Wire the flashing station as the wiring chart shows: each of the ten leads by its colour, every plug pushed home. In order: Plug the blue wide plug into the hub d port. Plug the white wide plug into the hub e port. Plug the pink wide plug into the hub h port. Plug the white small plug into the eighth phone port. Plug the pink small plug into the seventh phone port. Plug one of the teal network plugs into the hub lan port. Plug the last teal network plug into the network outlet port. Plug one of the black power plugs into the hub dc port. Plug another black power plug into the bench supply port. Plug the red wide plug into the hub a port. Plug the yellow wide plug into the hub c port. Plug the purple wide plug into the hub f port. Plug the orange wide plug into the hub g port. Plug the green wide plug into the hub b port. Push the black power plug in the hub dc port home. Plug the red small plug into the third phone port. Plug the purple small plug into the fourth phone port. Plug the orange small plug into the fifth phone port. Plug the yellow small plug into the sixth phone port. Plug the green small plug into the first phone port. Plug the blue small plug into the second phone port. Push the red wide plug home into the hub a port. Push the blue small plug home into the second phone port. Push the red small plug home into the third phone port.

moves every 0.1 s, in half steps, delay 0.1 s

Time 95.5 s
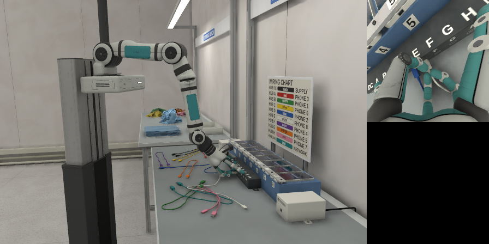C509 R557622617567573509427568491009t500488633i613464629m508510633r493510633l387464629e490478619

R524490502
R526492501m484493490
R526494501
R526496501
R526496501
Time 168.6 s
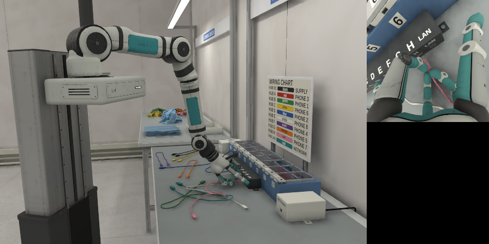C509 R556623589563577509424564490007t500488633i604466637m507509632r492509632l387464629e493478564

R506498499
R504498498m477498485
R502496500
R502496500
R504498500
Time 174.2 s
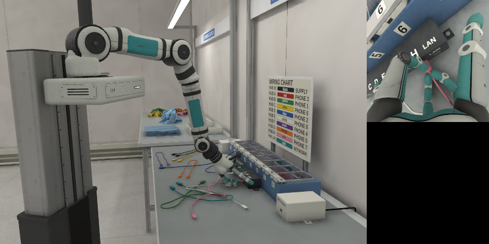C509 R561623590567574511427567491013t500486633i604466637m507512632r492513632l387464629e494481562

Rr520488485
hold
R520492504t500498500m482493488r518490486
R510496501t500495499m485496488r516493487
R498498498t500494500m486497489r515494488
R498498498t500496500m487498489r514496488
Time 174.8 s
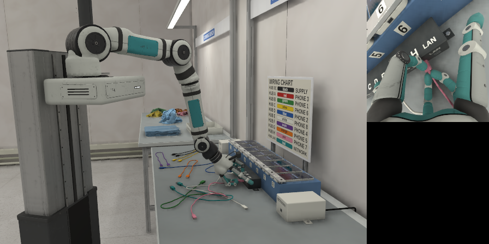C509 R561623590567573511427568491014t500483633i604466637m507512631r492512632l387464629e494481562

Rt500498500m487500490r513497489
Rm488501491r512498490
Rt500498501m488501492r512499491
Rt500497501m489502493r511499492
R496496496t500497502m489502495r511500493
Rt500496502m490503495r510500494
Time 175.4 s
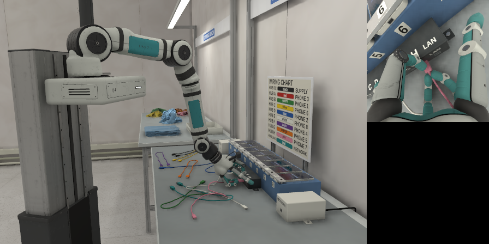C509 R561623590568572511428569492017t500481631i604466637m508513629r492513630l387464629e494481563

R496496498t500495503m491504497r509502495
R500494498t500491503m494508497r506505496
R502492498t500490503m495508498r505506497
R502494498t500490503m497508498r504506497
Rt500491503m496507499r503505497
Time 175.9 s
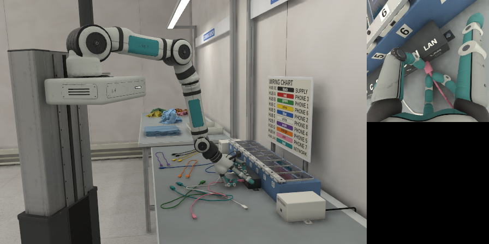C509 R562622590568572511428569491027t500477631i604466637m508519629r491518630l387464629e494480562

R500498500m499505500r503504498
Rm500504501r503504499
Rt500493505m501503502r501502501
Rm502503502r500502501
Rt500493506m503503503r498501502
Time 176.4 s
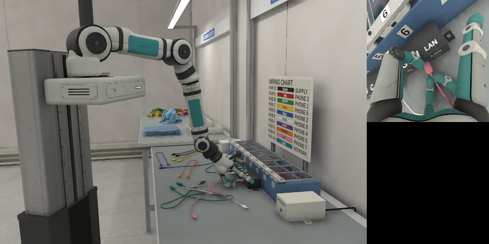C509 R562622590568572511428569492032t500475631i604466637m509522630r491522630l387464629e494480562

Rm503503503r497501502
Rt500490505m506506503r495503502
R504498500t500488504m506509503r493503502
R508498499t500487504m507510503r495503501
Rt500488504m507509503r496501501
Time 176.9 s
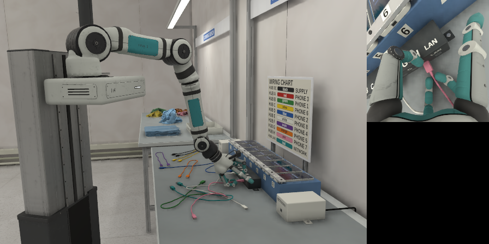C509 R562622590568572511428569491041t500470632i604466637m512524632r485524632l387464629e494480563

hold
R502502498t500501500m506506503
Rt500507497m506505503
Rt500508497m507504503
Rm507503503
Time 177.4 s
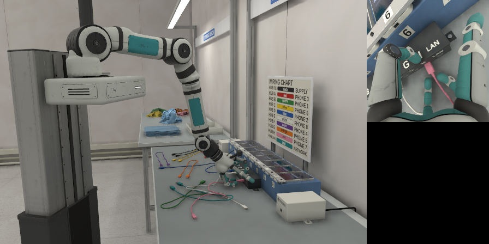C509 R562621591567573511427568492047t500466634i604466637m514528632r483524633l387464629e494479563

Rt500503499
Rm507501503
Rt500499500i508497492m504499501r501498500
R497502494t500499501m499495500r503496500
R495500494m497496499
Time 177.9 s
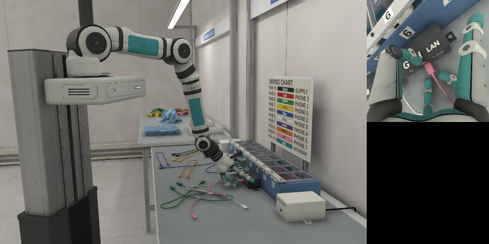C509 R562622591568573511428568491046t500468633i607465635m519525633r484523633l387464629e494479562

R493496495r502497500
R494494497m497496499
R494484499t500503498i504499496m499498499r501499499l501500501
R494474499t500505497i502499498m498497498r502497498l504501504
R488470497t500501499i505499496m499499500r499500500l500499500
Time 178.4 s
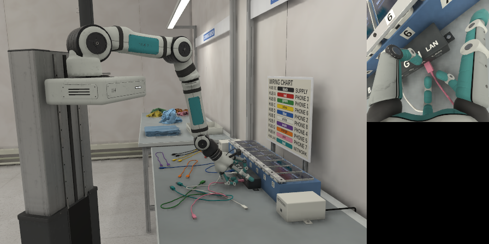C509 R562619590568573511428569492039t500469633i608465634m516521632r486520632l388463629e494478563

R478468496t500503501r499500501l499500499
R471470495t500504501r499501501
R469474495t500503499i503499497m499499499r501499499l500500499
R480484496t500502499m499500500r500501500l499500499
Rt500501500i502499498l497499497
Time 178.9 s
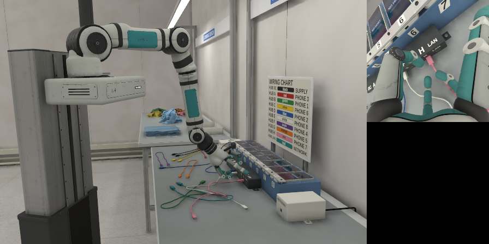C509 R555612589568573511428569491034t500474632i611464631m515520632r486519632l390464632e493469564

Rm500500501l498499498
Rl496499496
R500500498t500501500m500499500r501499500l497499497
R510512501498500502500t500501499
R520526502496500502500t500503498i498500502m498497498r502497498l499500499
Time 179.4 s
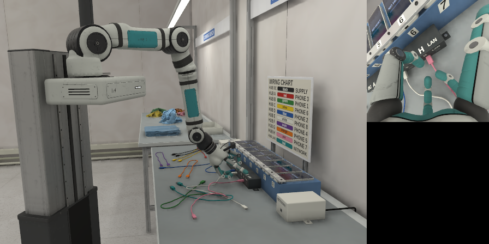C509 R556613589568573511428568491034t500475633i613463629m514520633r486520632l390464631e493468564

R522530502496500502500t500501500i499500500m500499500r499500500l498499498
R518528500t500502499i499500501m499498499r501498499l499500499
R510526499t500504498i497501503m498497498r502497498l501500501
R502522498500500500500t500500501i501500499m500500501r500501501l497499497
R500512498t500501500i499500500m499499500r501499500l498499498
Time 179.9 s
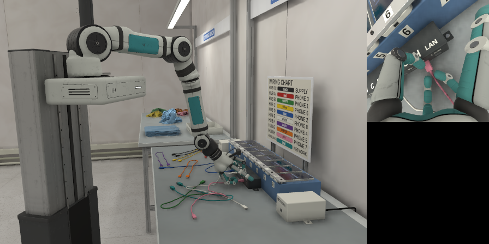C509 R561621590566574509426567490027t500479630i611464631m513517631r487517631l391465633e494477563

Rt500498502i502499498m501502502r499502502l496499496
Ri504499496
Ri504499496
Rt500501500m499499500r501499500
Rt500505500m497496500r503496500
hold
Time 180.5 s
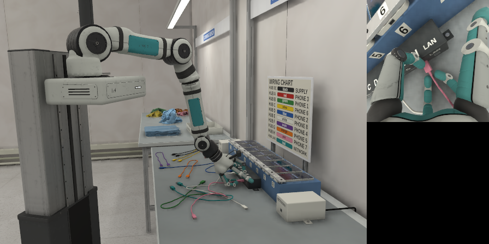C509 R561622590566574509426567490027t500479632i609464632m513517633r487518632l390464632e494479563

Rm497496500r503496500
Rt500504500m497496500r503496500
Rt500501500m499499500r500499500
Rt500503498i502500498m498498498r502498498l499500499
Rt500503498i498501501m498497498r502497498l503501502
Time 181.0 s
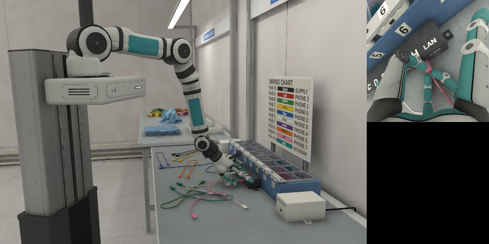C509 R561622590566574509426567490017t500484632i609465633m510513633r490514633l390464632e494479563

Ri496501503l505501504
Ri497501503l505501504
Ri499500501l504502503
Ri500500499
Ri499500500l503502502
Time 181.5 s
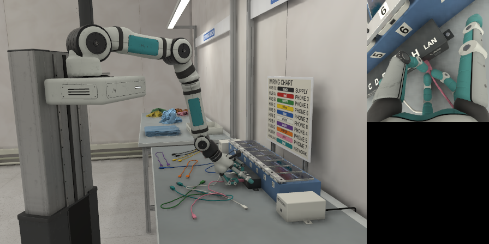C509 R561622590566574510427567490013t500487630i603467638m509511632r490512632l396465636e494479563

Rt500501500i499500501
Ri495502503
Ri494502504l501502501
Ri497501502r503498498
R496504498i497501502m497498498
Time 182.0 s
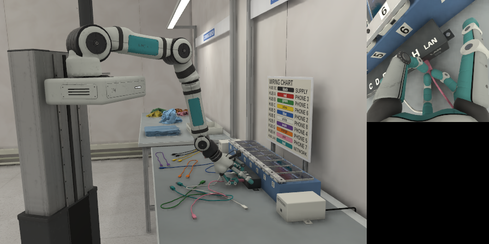C509 R561622590566574510427567490013t500487630i598468641m509511632r490512632l397465638e494479563

R496506498
R500504498i498500501r502498499
R506502499i499500500
R510502499
R514500501i499501500
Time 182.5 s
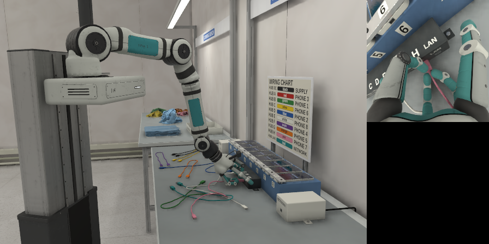C509 R561623590566574511427567491012t500488630i595469642m509511632r490511632l397464637e494480563

R516498500i498501501
R518498500
R518498502
R518496502
hold
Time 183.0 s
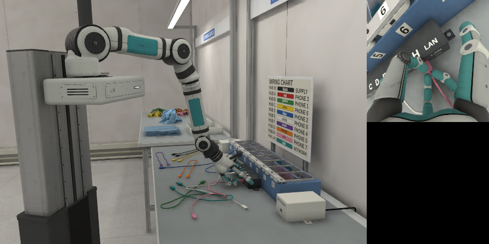C509 R562622590566574511426567490014t500488630i594470643m510513632r490513632l397464637e495480562

R518498502
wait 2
R506498499t500499501i502499499m498497499r502497499l503503503
R498498498t500495502i509497494m501501500r499501500l496501497
R496498498t500489502i515495490m504505500r496505500l492499493
R498494498t500489502i515495489m505507500r495507500l491499493
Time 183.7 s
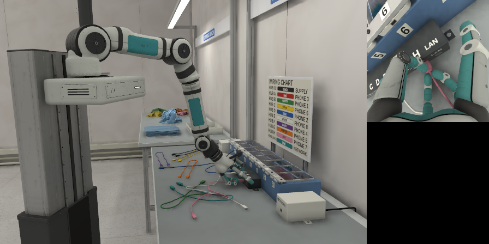C509 R561622590566574510426567490015t500486631i596469642m510513632r491513632l397465638e494479563

R498492498i512496490
R500488498t500495501l495500496
R498480498l496499496
R494474497t500499500l497499497
R488470497i501500500
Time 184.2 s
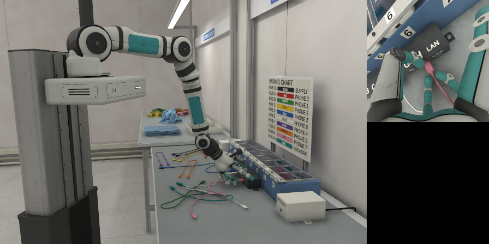C509 R562619590566574509426567490034t500474633i612464629m515520632r486520633l389464631e494475563

R480468496
R473468495
R471472495
R482484496
hold
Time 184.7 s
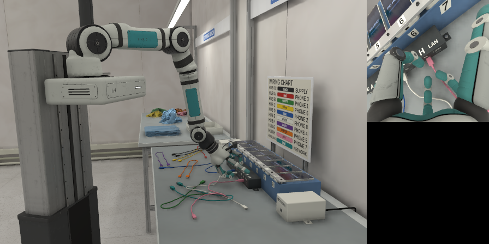C509 R556612590566574509426567490034t500475633i613463629m515520632r486520633l387463629e493468564

R498498498
hold
R498494498t500502500m499499500r501499500
R498480498t500502499r501499499
R498462498t500504498i498500502m498497498r502497498l503501503
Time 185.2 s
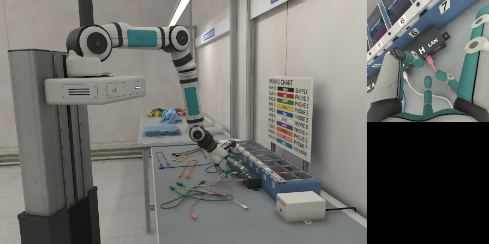C509 R556611589566574509426567490034t500475633i613464629m515520632r486520633l387463629e492467564

R498444498t500500499i500499500m500499500r500499500l500501500
R498434498t500502499i499500501m499498499r501498499l502501501
R498438498t500499501i501500499m500500501r500500501l499500499
R498452498t500501500m499499500r501499500l499499499
R498474498t500499501m500501501r500501501
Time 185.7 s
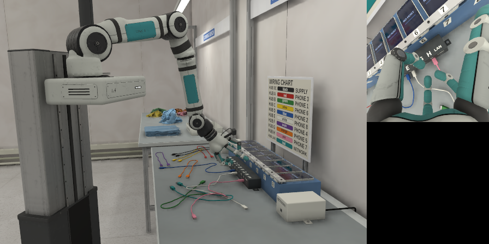C509 R556597589566574509426567490029t500478631i612463630m513518632r487518632l389464631e491453563

hold
hold
B501499500
Ri502499498 B505492500
B513480500
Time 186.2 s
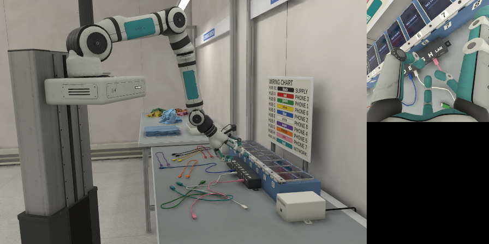C509 R556594589566574509426567490030t500477632i611464631m513519633r487518632l388463629e490450561

B521468500
Ri501500499 B525462500
B523464500
B517474500
B508487500
